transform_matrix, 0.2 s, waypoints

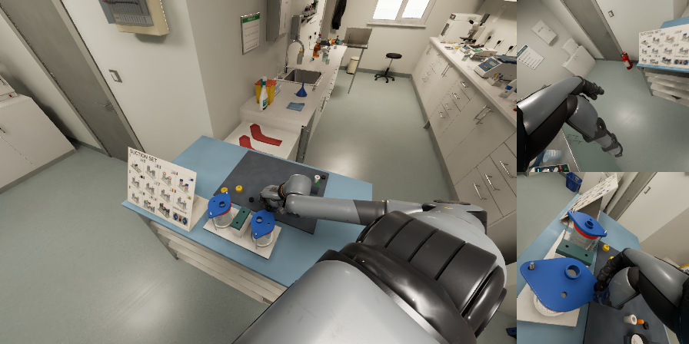R 440 -361 168, -1 0 -100, 98 19 -1, 21, tips 16 28 124, 25 65 125, 6 65 125, -13 40 66. L 371 481 601, 0 0 -100, -100 0 0, 96, tips 17 13 122, 29 -106 123, 6 -107 125, -18 -107 121. Base. Head -38 45. Camera 114 -51 826, 56 -44 -71, -62 -79 0
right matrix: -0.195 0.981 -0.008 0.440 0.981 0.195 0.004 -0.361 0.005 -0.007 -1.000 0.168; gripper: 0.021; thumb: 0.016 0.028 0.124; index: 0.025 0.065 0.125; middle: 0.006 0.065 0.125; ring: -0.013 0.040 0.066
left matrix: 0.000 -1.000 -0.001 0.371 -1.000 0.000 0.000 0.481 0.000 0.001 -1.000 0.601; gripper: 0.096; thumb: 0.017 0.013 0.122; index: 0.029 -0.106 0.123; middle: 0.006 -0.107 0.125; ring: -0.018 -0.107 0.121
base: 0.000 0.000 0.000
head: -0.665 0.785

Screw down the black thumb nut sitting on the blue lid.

right matrix: 0.228 0.974 0.001 0.440 0.974 -0.228 0.000 -0.361 0.000 0.001 -1.000 0.167; gripper: 0.004; thumb: 0.018 0.043 0.119; index: 0.024 0.057 0.122; middle: 0.006 0.057 0.121; ring: -0.013 0.040 0.063
left matrix: 0.000 -1.000 0.000 0.371 -1.000 0.000 0.000 0.481 0.000 0.000 -1.000 0.600
head: -0.663 0.785
